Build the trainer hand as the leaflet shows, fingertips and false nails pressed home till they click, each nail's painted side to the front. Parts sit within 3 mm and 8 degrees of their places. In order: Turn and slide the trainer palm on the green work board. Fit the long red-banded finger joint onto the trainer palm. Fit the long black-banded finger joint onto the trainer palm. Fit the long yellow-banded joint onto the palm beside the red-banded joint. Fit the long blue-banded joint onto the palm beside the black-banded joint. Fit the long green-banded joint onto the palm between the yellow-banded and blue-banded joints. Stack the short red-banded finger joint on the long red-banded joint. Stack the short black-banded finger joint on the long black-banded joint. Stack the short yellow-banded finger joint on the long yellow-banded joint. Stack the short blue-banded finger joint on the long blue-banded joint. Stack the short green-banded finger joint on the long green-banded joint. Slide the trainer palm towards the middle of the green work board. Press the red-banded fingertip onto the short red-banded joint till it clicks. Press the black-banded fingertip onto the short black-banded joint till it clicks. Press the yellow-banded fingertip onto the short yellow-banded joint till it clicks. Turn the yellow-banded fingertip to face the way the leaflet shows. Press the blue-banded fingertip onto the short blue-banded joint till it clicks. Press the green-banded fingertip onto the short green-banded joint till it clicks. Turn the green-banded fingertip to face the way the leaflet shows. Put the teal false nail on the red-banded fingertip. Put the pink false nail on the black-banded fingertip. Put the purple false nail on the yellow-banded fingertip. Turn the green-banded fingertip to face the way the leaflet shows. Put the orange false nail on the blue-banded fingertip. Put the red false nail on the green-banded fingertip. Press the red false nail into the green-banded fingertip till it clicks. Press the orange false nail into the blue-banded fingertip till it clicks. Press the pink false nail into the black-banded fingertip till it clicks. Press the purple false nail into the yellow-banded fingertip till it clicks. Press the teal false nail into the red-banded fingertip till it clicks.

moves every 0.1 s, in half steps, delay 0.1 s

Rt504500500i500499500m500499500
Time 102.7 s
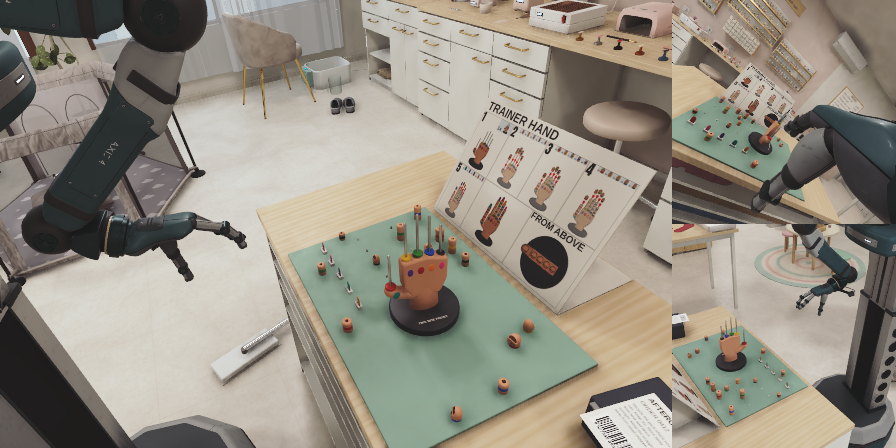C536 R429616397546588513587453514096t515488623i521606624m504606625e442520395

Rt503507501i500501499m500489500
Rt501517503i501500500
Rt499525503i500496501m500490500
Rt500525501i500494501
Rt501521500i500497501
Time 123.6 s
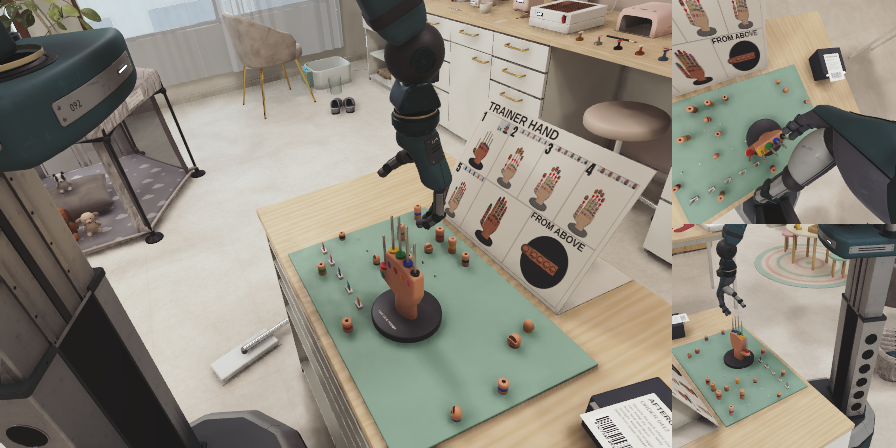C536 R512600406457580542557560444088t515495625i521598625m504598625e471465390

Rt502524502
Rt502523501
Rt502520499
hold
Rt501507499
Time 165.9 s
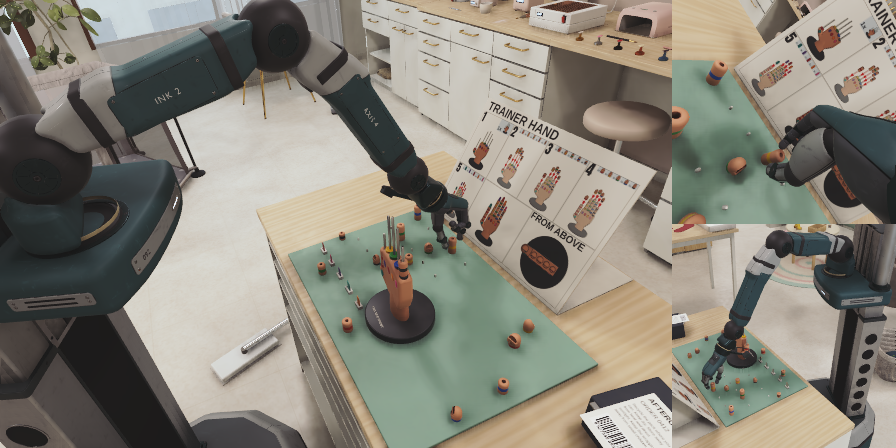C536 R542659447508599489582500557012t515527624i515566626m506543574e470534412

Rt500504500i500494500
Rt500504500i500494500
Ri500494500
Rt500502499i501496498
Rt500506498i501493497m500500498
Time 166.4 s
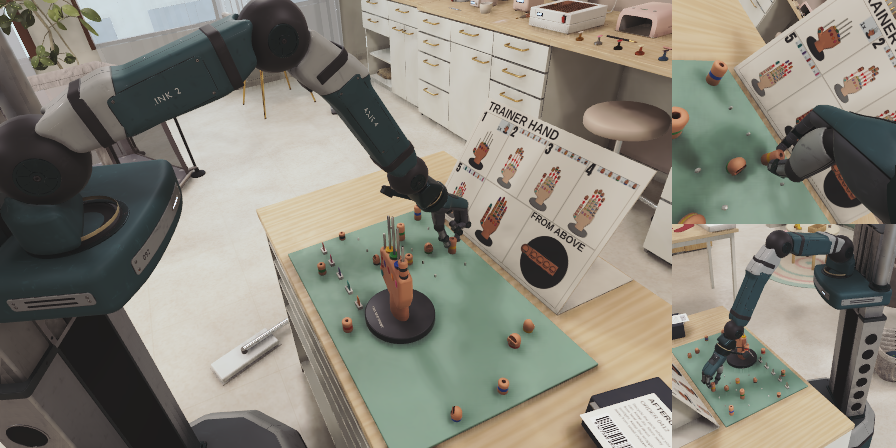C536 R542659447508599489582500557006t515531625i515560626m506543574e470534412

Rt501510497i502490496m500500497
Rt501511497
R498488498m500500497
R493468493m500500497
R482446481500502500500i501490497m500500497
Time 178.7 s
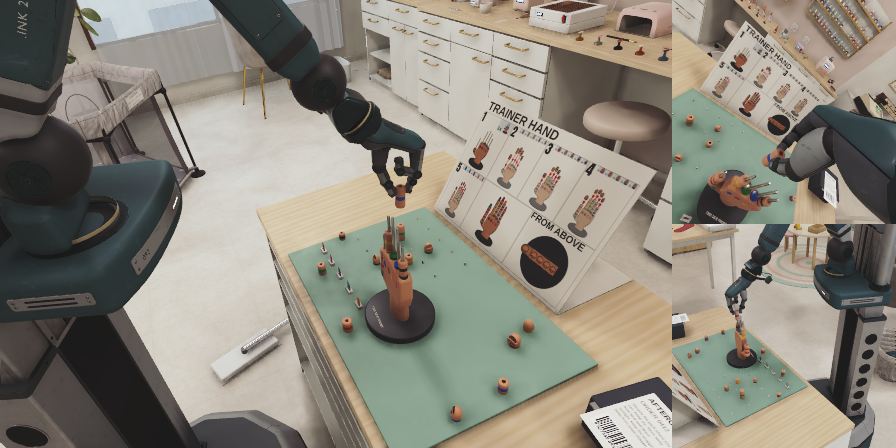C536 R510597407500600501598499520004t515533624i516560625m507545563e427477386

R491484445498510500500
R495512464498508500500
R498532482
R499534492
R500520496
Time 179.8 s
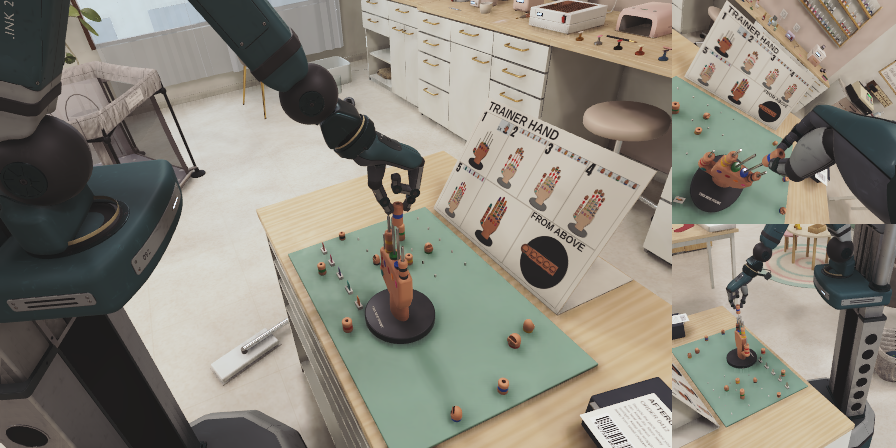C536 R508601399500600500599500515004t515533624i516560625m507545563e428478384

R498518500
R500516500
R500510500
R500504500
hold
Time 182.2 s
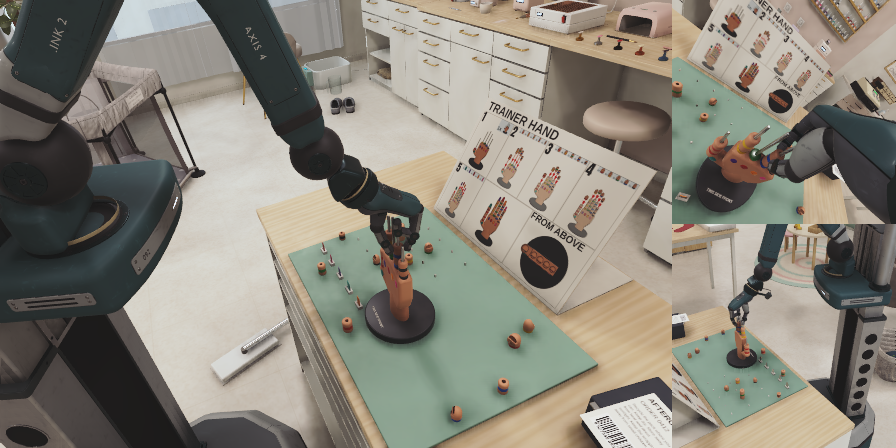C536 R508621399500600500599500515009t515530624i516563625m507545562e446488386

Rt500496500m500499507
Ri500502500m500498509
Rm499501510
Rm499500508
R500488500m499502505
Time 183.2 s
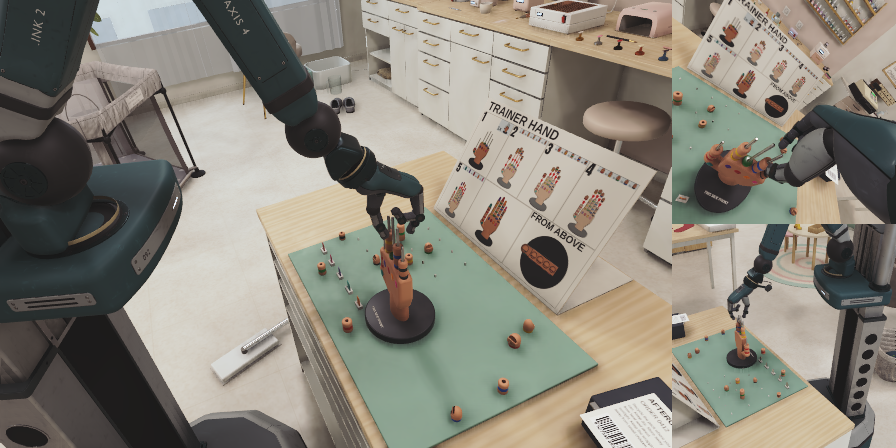C536 R508608401500600500599500516016t515525624i515568626m506543576e433480385

R506466542498486500500
R505488538498488500500
R506506542498488498500
R507522558498482498500
R509540574496478498500
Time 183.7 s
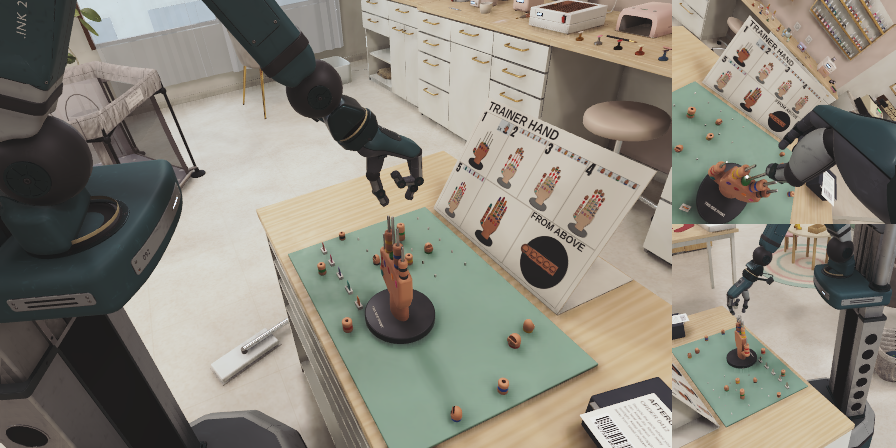C536 R509603411501600497596499528016t515525624i515568626m506544574e432480389

R509554583496476498500
R510564587496476498500
R510570587496476496500
R508572586496476496500
R507574584496478496500
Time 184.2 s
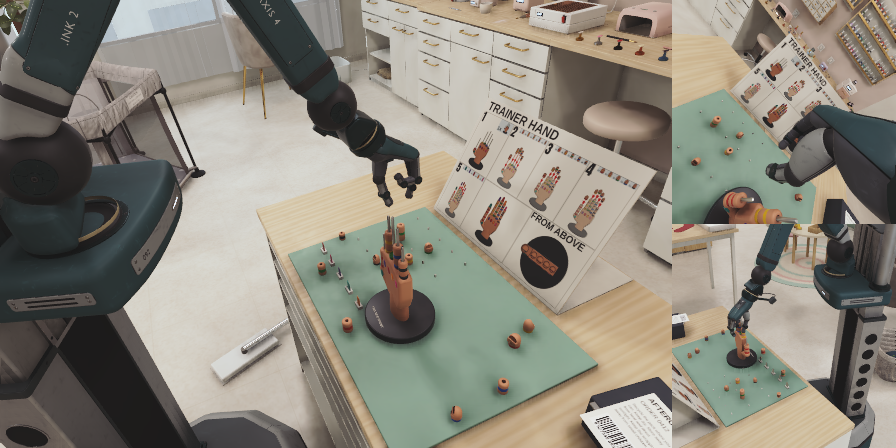C536 R512618432504600493588500548016t515525624i515568626m506544574e446492401

R507574584498480496500
R507574584498480496500
R507574582498480496500
R507574580498480496500
R506566572498482496500
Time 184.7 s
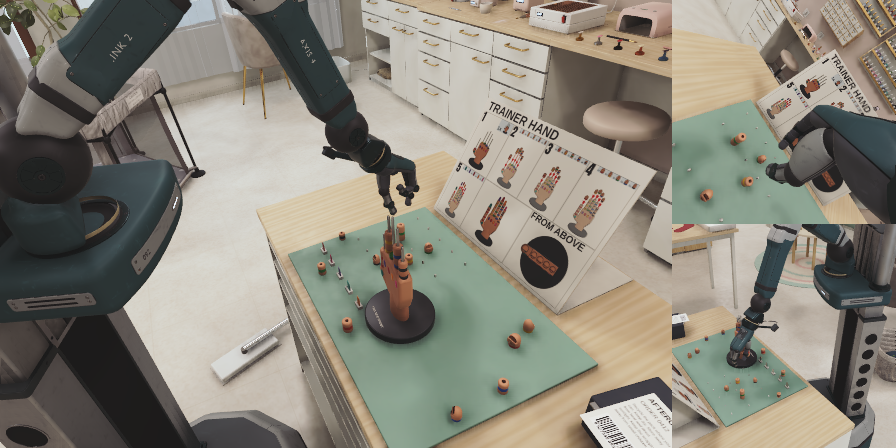C536 R515637452507599491577500563016t515525624i515568626m506544574e455509416

R505554560498486498500
R502536540500492498500
R500516520
hold
hold
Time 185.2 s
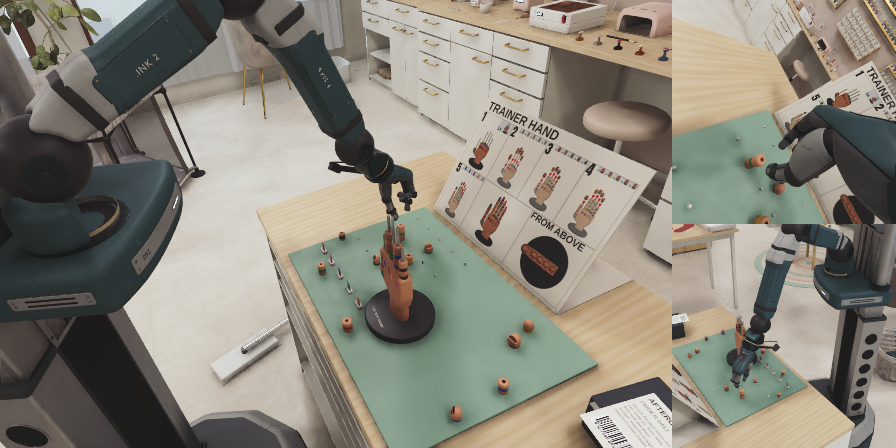C536 R516647463510599490572500570016t515525624i515568626m506544574e458518421

hold
hold
R498522498
R496544498
R498552498
R500546500500498500500
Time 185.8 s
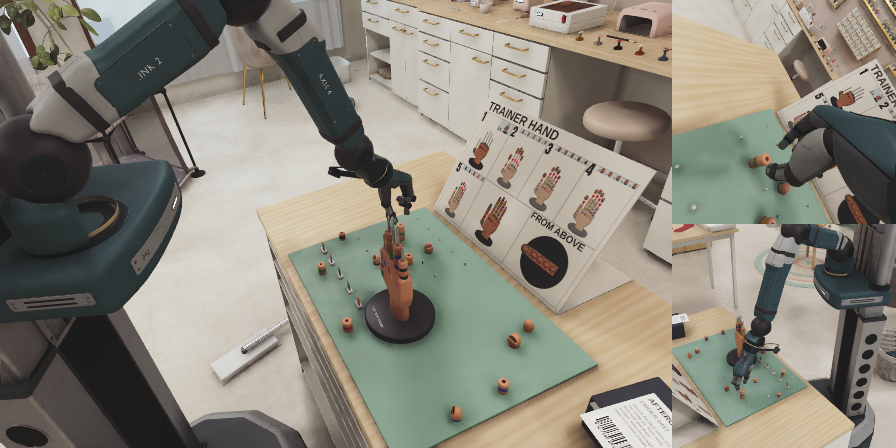C536 R515653463510599490572500570016t515525624i515568626m506544574e459523423

R500528500
hold
hold
R498500498500500500500
hold
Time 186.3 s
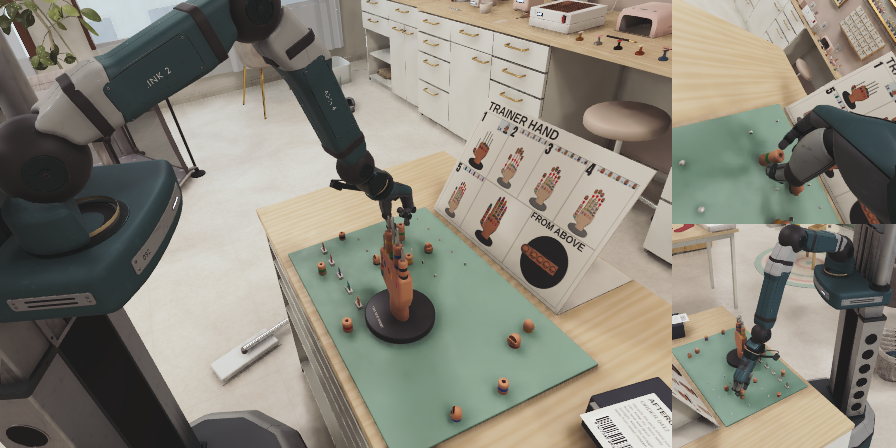C536 R515658463510599490571500570016t515525624i515568626m506544574e460526424

R500500500
Rt500505500i500494500
hold
Rt500505500i500494500
Rt500504500i501494500
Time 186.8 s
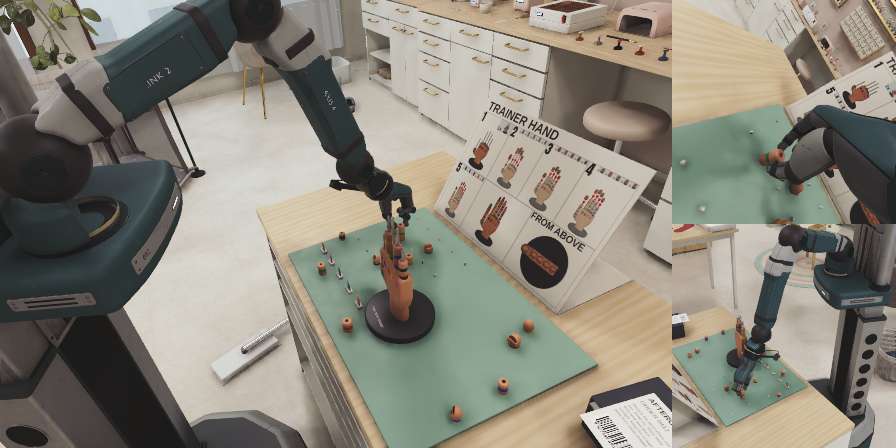C536 R515658463510599490571500570009t515529624i515563626m506543574e460526424

Rt500504500i501494500
Rt500504500
Rt500503499i500496498
Rt500507498i501492497m500500497
R500496498t501510497i502489496
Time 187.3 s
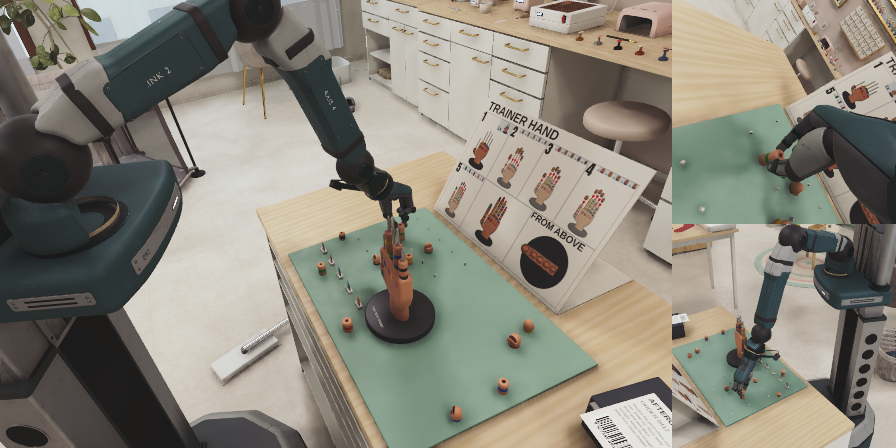C536 R515658463510599490571500570006t515530625i516559625m506544574e460526424

R499478494t501511497i502490497m500500497
R499456486500502500500t501512497i502489497m500500497
R495434466500506500500m500500497
R493420446500508500500m500500497
R490412435500510500500
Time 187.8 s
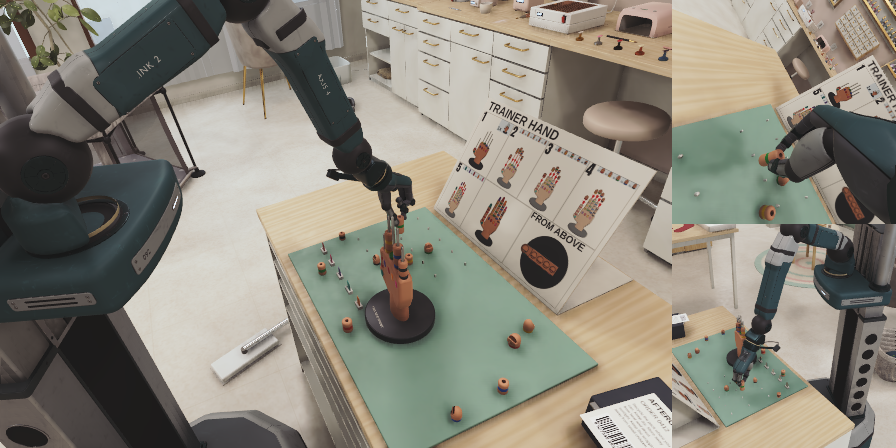C536 R514645457510599490574499568005t515532624i516559626m506544569e457514418

R490410431500512500500t501511497m500500497
R490410431500512502500
R492410430498512502500
R492408428498512502500m500500497
R491408426498512500500
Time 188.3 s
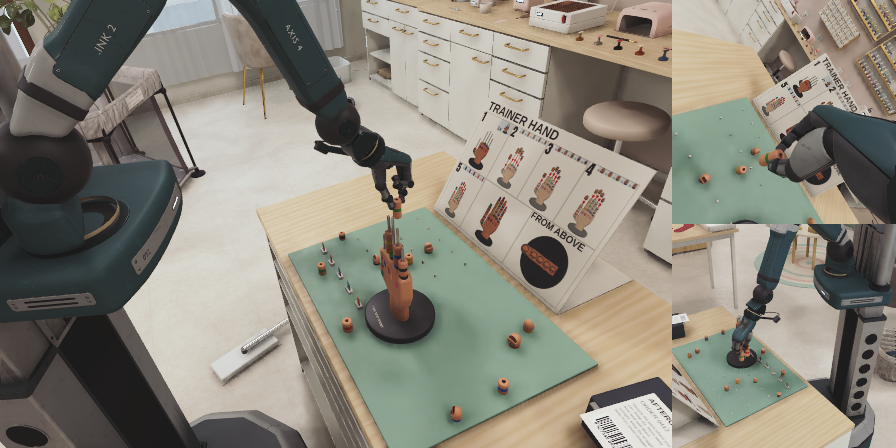C536 R512622439509599489580500560005t515532624i516559626m506544566e447493405

R491410424498514500500
R491414422498514500500t502511497m500501498
R491418419498516502500
R491424417500518502500
R490444415500518500500
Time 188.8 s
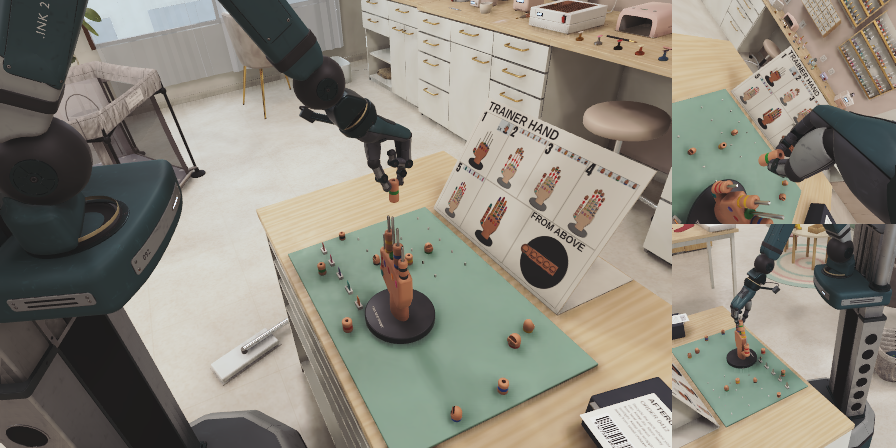C536 R509600420507599489588499548005t516531624i516559626m506545563e430479391

R491468417498516500500
R492492430498514500500
R496506450498510502500
R500508472
R501504488500502500500
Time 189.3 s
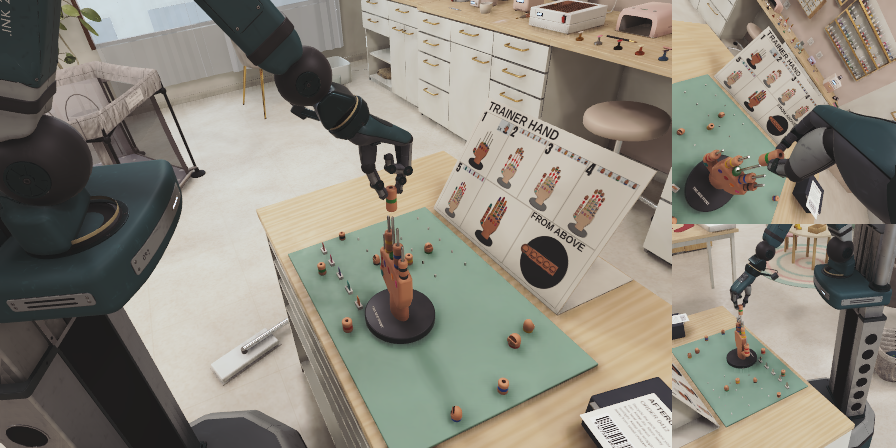C536 R507597406505599487592500539005t516531624i516559626m506545563e425476385

hold
hold
hold
hold
R498508498
R498514498
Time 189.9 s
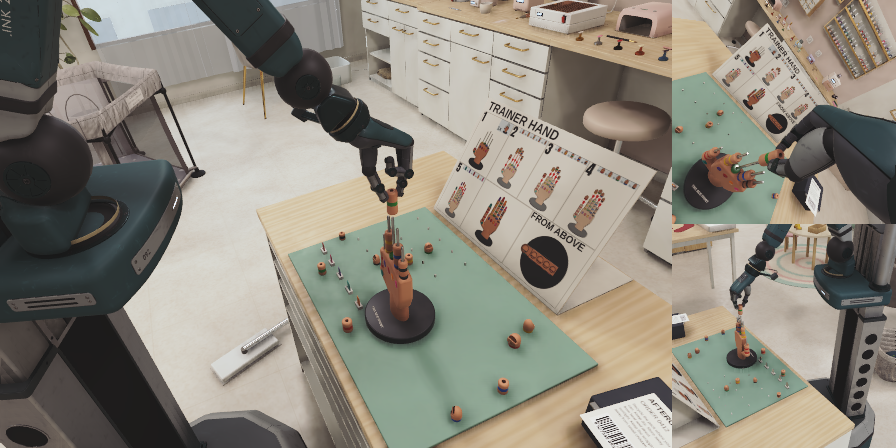C536 R507598405506599487592500539005t516531624i516559626m506545563e425476385

R498518498
R500518500500500500500
R500512500
hold
hold
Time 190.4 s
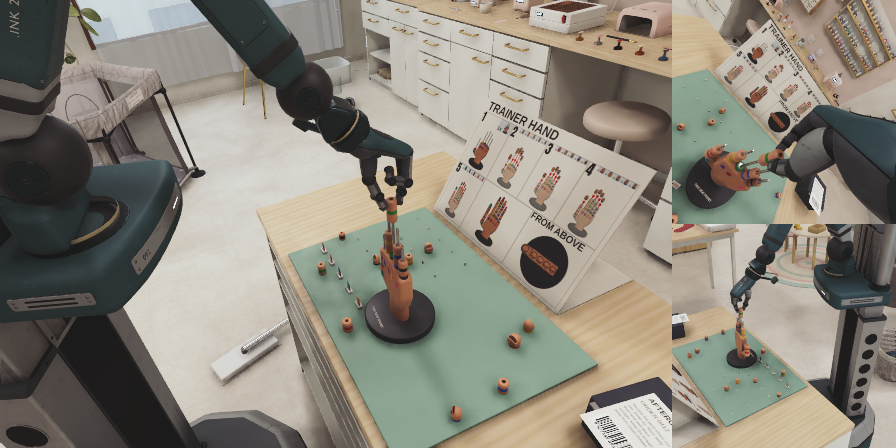C536 R506601405506599487592500539005t516531625i516559626m506545563e428477386

R500516500
R500536500
R502550500
R500554500
R500556498
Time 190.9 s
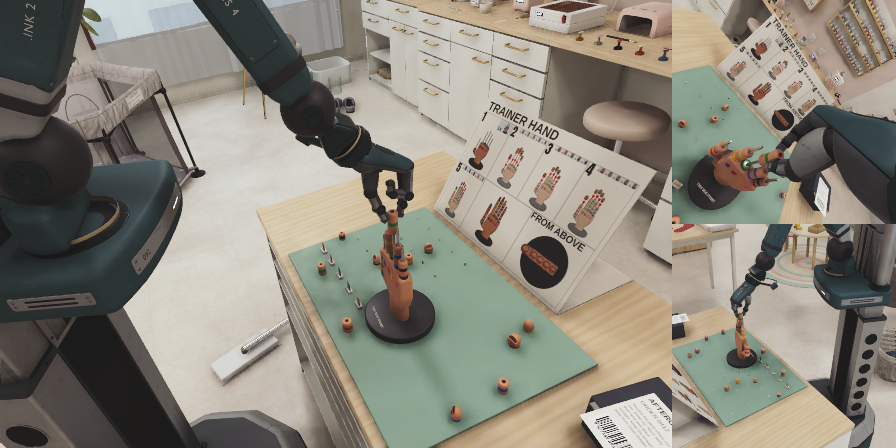C536 R507610405505599487592500538005t516531625i516559626m506545563e436481388

R500554500
R500540500
R500526500
hold
R498510498
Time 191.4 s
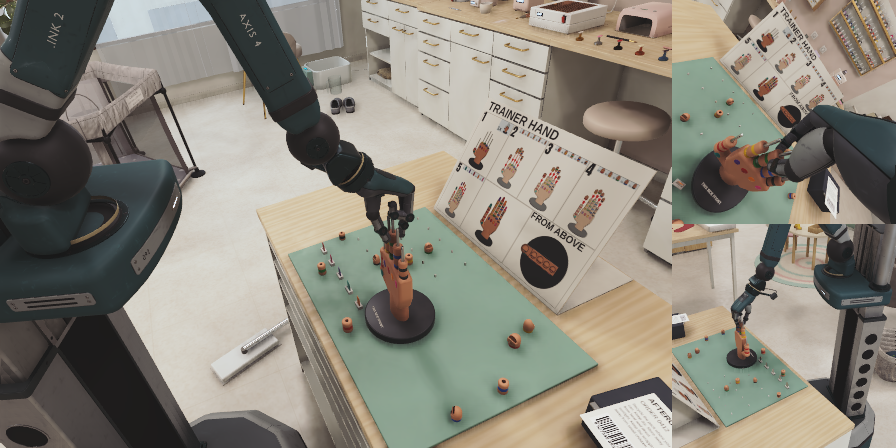C536 R507618405506599487592500538006t516531625i516558626m506546560e443486389

R498510498
hold
R500500500
hold
hold
Ri501491497
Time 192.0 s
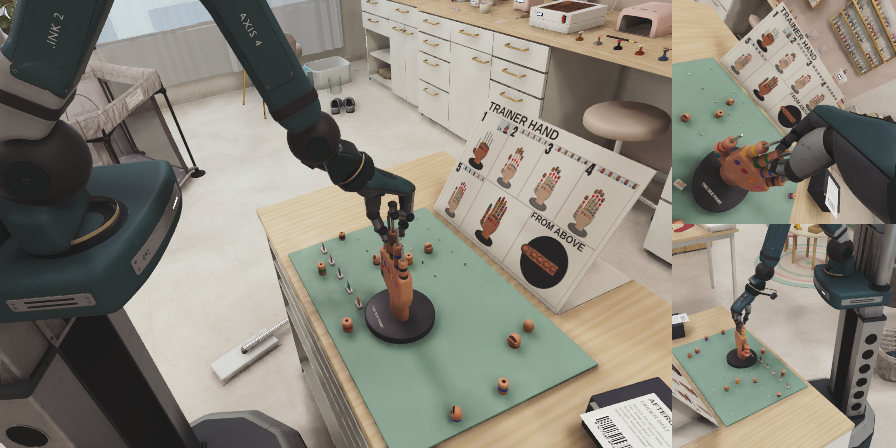C536 R507618405505599487592500538006t516531625i516558626m506545561e442486389

R500500500
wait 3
Rt502511497
Rt501505499i501496499
Rt500499500i500501500m500500501
Rt500498500i500503500m500500501
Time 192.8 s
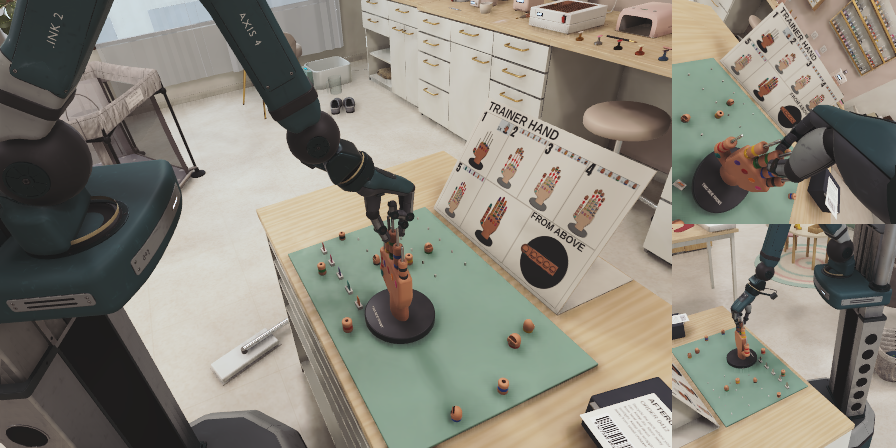C536 R507618405505599487592500538007t516529625i516559626m506545561e442486389

Rt500496500i499504500m500500501
Rt500492499i499511499m500500502
Ri499509499m500498508
Rt499498500i499506500m500497510
Rt499502500m500499511
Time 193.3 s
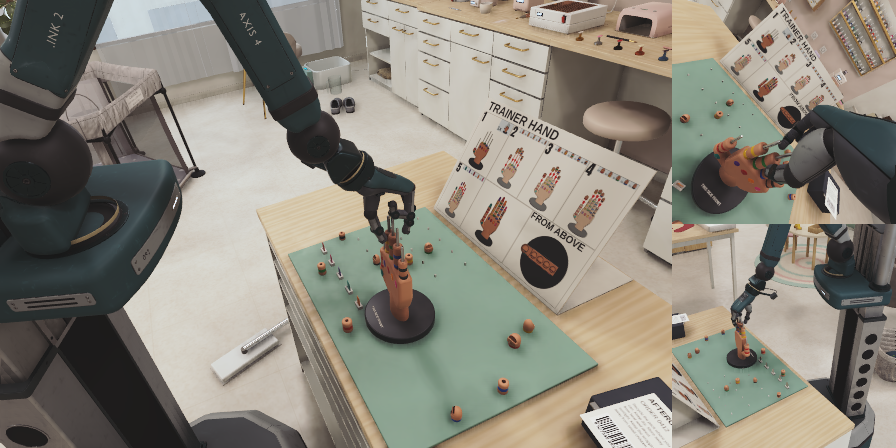C536 R507618405506599487592499539019t516522624i515569625m506543565e442486389

R498494498m500500510
R496478496m500501510
R490448495m500501510
R485416493502504500500m500501504
R477418490504506502500m500500499
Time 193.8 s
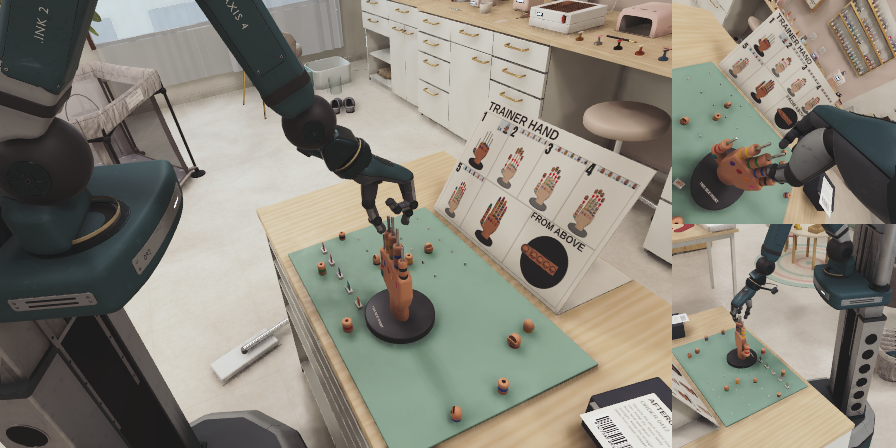C536 R505607405506599488593499538017t515525624i515569626m506543578e432480387

R469446489504508502500m500499498
R467478487504508504500m500499498
R467504487504510504500m500500498
R463534487506510501500
R461566485506512501500
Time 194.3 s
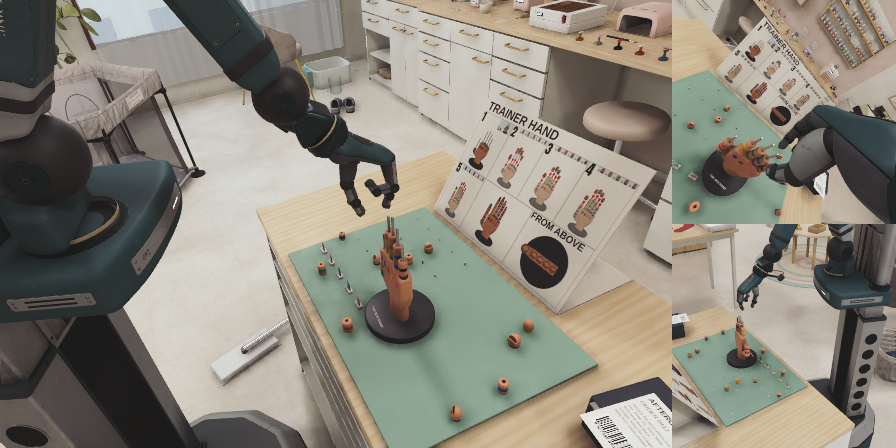C536 R496603402503600492595499530016t515525624i515569626m506543575e423476385

R461590485506512501500
R465602485506510501500
R467606487504508502500
R469610489504508502500
R471610491504508502500
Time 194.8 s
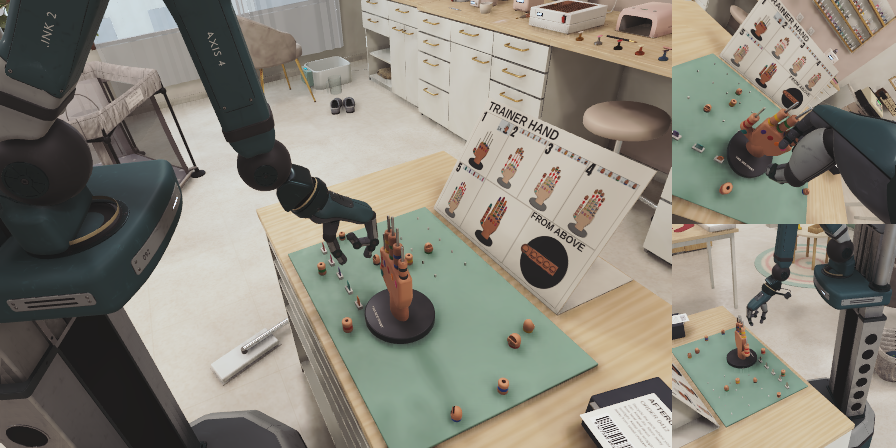C536 R487629398501600497598500522016t515525624i515569626m506543575e447489388

R473608490504508502500
R475596490504506500500
R479578492504506500500
R488550495
R494522499
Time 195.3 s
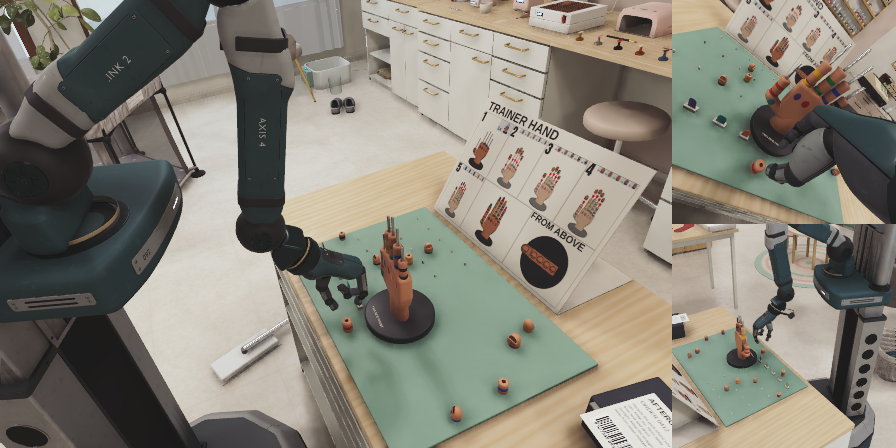C536 R482651397500600500599500516016t515525624i515569626m506543575e466511390

hold
hold
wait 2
R500504498
R500522500
R500542500
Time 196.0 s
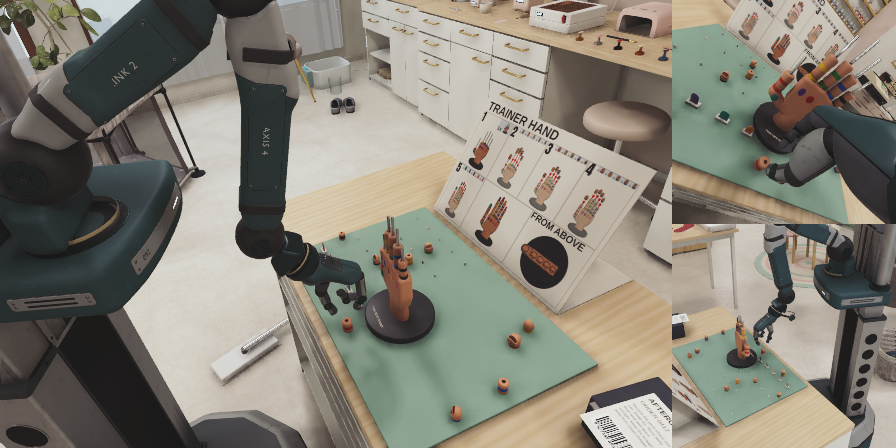C536 R481653397500600500599500516016t515525624i515569626m506543575e468514390

R500550500
R500544500
R500526500
R500510500
hold
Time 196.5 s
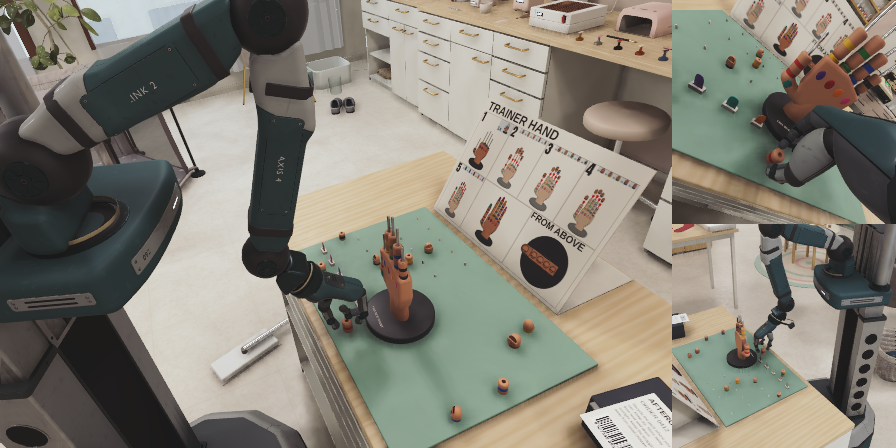C536 R481662397500600500599500516016t515525624i515569626m506543575e472524391

hold
Rt500505500i500494500
hold
Ri500493500
Rt500504500i501493500
Rt500504500i501493500
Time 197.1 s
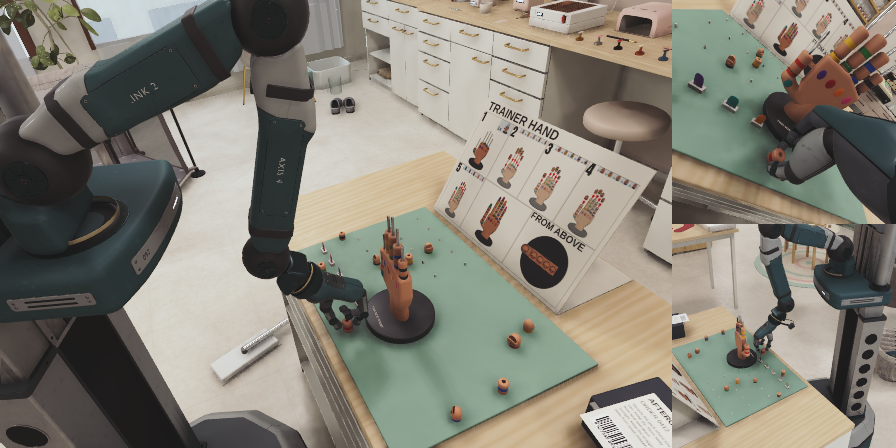C536 R482662397500600500599500516009t515529624i515563626m506543574e472524391

Rt500501500i501497499
Rt501505498i501494497m500500498
Rt501510497i501490496m500500497
R500496500t501511497m500500497
R500480500t501511497m500500497
